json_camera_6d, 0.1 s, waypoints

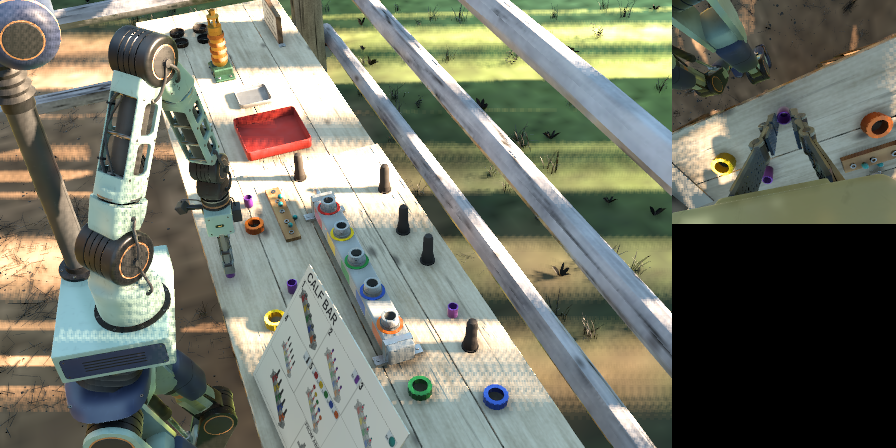R -257 89 1765, 5 76 65, -19 -64 75, 23. Base. Camera 1268, -5 -75 -65
{"arm": {"position": [-0.257, 0.089, 1.765], "rotation": [-0.981, 0.161, -0.108, -0.186, -0.635, 0.750], "gripper": 0.023}, "base": [0.000, 0.000, 0.000]}

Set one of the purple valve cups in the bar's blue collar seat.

{"arm": {"position": [-0.155, 0.078, 1.708], "rotation": [-0.981, 0.160, -0.109, -0.187, -0.637, 0.748], "gripper": 0.020}, "base": [0.000, 0.000, 0.000]}
